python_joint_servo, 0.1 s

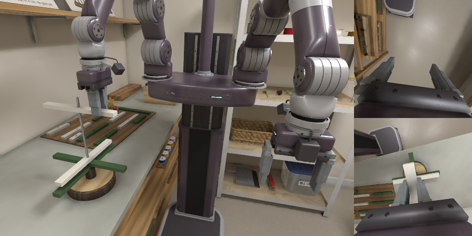R joints 14 16 11 118 0 35 78, 380 -269 303, 0 0 -100, 100 -4 0, 23. L joints 7 39 9 92 0 39 -7, 499 247 239, 0 0 -100, 0 100 0, 94. Torso joints 877. Base. Camera 898 82 531, -90 -19 -39, -22 98 2
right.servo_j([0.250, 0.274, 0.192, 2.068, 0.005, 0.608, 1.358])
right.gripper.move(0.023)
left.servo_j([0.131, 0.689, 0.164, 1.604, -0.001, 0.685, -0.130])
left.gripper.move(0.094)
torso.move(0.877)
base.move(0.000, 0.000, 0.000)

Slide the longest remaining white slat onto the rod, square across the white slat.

right.servo_j([0.250, 0.357, 0.263, 2.065, 0.005, 0.450, 1.357])
right.gripper.move(0.000)
left.servo_j([0.131, 0.688, 0.164, 1.605, -0.001, 0.684, -0.130])
